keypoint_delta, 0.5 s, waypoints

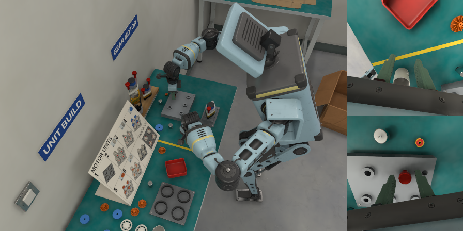R -52 1338 1184, 1 100 0, 8 0 100, 40. L 35 1293 803, 0 100 0, -66 0 75, 40. Base. Camera 1395, -3 79 61, 100 4 0

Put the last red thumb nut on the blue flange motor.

R500500500502500520498500480 B500500500
